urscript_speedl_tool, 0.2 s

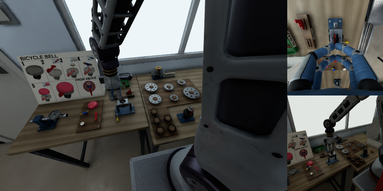R -145 381 339, -5 100 -3, 21 -2 -98, 0, tips 19 -6 145, 18 6 146, -18 6 145, -18 -4 145. Base. Camera 504, 0 73 68, 100 0 0

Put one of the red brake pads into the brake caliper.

speedl(in_tool([-0.008, 0.003, 0.024, -0.01, 0.20, 0.00]), a=5)
rq_move(255)
set_thumb([0.000, 0.000, 0.000])
set_index([0.000, 0.000, 0.000])
set_middle([0.000, 0.000, 0.000])
set_ring([0.000, 0.000, 0.000])
set_base([0.000, 0.000, 0.00])
